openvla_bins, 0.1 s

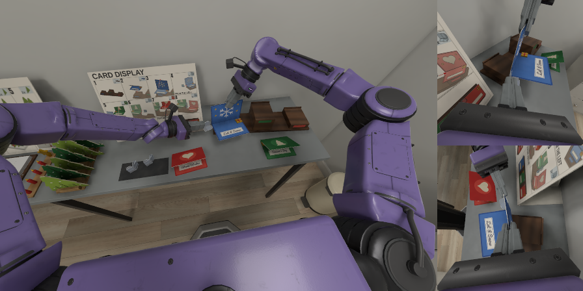R 42 -172 602, -52 60 61, -31 -79 52, 4. L -75 -90 637, 79 -19 58, 51 73 -46, 0. Base. Camera 577, 0 -56 -83

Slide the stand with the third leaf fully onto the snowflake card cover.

128 128 128 128 128 128 0 129 128 129 130 128 129 1 128 128 128
